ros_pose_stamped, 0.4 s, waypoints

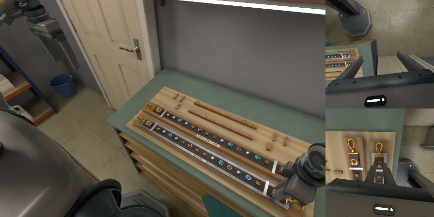R 414 -505 57, 0 0 -100, -98 21 0, 23. L 401 397 334, 0 0 -100, 0 100 0, 128. Base. Camera 118 -285 666, 54 39 -74, 51 -86 -8
right_pose: {position: {x: 0.4145, y: -0.5047, z: 0.0575}, orientation: {x: 0.629, y: -0.777, z: -0.001, w: 0.002}}
right_gripper: {position: 0.0231}
left_pose: {position: {x: 0.4013, y: 0.3966, z: 0.3338}, orientation: {x: -0.001, y: -1.000, z: 0.001, w: 0.002}}
left_gripper: {position: 0.1280}
base: {forward: 0.0000, left: 0.0000, turn_left: 0.000}

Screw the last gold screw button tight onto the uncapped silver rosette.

right_pose: {position: {x: 0.4146, y: -0.5048, z: 0.0605}, orientation: {x: 0.931, y: -0.364, z: -0.001, w: 0.002}}
left_pose: {position: {x: 0.4013, y: 0.3966, z: 0.3341}, orientation: {x: -0.001, y: -1.000, z: 0.002, w: 0.001}}
base: {forward: 0.0001, left: -0.0001, turn_left: 0.000}
